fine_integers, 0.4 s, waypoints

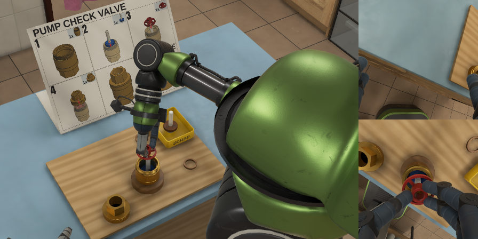R 582 -92 143, 0 0 -100, 51 -86 0, 12, tips 0 -16 144, 12 14 146, -12 13 146. L 534 256 100, 53 -27 -81, 6 -93 35, 126, tips 0 75 145, 12 -74 147, -12 -74 147. Camera -38 517 1128, 46 -53 -71, -73 -68 4
58217,-9159,14338,30278,8298,24,1205,0,-1565,14432,1151,1361,14608,-1151,1339,14644,53374,25587,10033,27018,2210,7526,12610,0,7519,14542,1151,-7410,14652,-1152,-7410,14652

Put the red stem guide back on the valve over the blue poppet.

57636,-8978,14363,30010,9218,8,21,0,-948,14199,1152,868,14418,-1151,730,14418,53358,25581,10049,27018,2206,7542,12610,0,7519,14542,1152,-7410,14652,-1152,-7410,14652
